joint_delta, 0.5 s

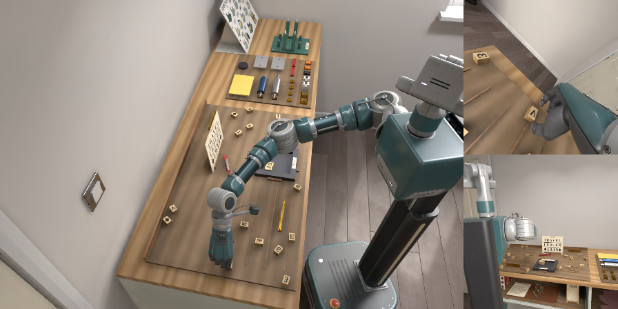R joints 73 9 -80 54 97 -57 -44, 632 117 915, 0 0 -100, 17 99 0, 22, tips 14 21 124, 15 73 126, 7 43 74, -10 40 66, -22 39 59. Torso joints 738. Base. Camera 669 630 2030, -8 -65 -75, -99 15 -2

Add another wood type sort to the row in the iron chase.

R480493498493488519491492t501506500i500493500m500500500r500501500l500500500 B500500500
